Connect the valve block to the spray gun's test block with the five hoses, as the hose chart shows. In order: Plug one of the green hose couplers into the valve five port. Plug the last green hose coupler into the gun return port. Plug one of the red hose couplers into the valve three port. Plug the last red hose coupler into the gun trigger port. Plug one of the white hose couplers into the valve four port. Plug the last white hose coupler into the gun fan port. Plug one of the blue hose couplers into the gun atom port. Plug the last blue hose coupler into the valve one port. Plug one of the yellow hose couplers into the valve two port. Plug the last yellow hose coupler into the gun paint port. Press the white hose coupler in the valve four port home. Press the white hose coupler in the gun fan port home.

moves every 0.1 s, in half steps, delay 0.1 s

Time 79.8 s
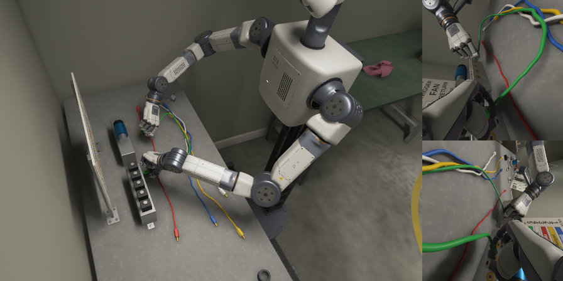C550 R448747457442576473543500410003t518533607i518557608m507545563r490543556l478542551e515690549 L462751410454586479541500409000t518464605i519448607m507455563r490458556l478458551e569708372

R477518488499500506500
Rt502517489i504484489
Rt501513492i503488492m500501499l500500499
Rt501508495i502492495
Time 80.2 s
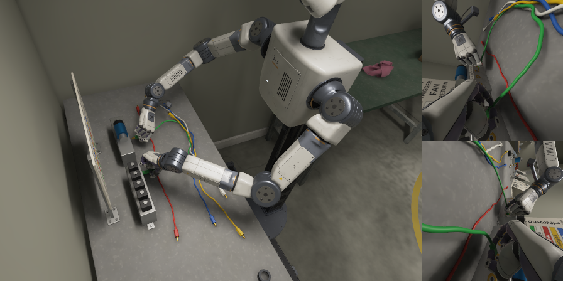C550 R444750454439574471543501410003t518533607i518557608m507545563r490543555l478542551e515692546 L462751410454586479541500409000t518464605i519448607m507455563r490458556l478458551e569708372

hold
hold
Rm500499500
hold
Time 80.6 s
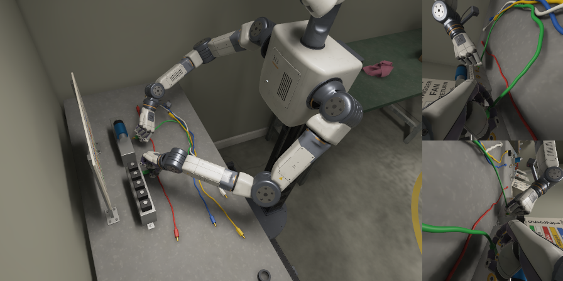C550 R444750454439574471543501410003t518533606i519557607m507546562r490543555l478542550e515692546 L462751410454586479541500409000t518464605i519448607m507455563r490458556l478458551e569708372

R498500499500502500500
R495500497496504502500
R491498495495508504500
R490500497
